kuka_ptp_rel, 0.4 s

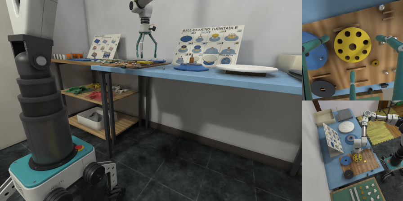R joints 108 31 -103 100 97 -81 -71, 635 -94 843, 0 0 -100, -74 67 0, 136, tips 0 -75 200, 64 37 200, -65 37 200. Torso joints 247. Base. Camera -245 -678 879, 81 49 -33, 52 -85 2

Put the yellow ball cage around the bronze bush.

PTP_REL {A1 -2.09, A2 0.00, A3 -0.85, A4 -0.03, A5 -2.07, A6 1.65, A7 0.21}
GRIP(136.9)
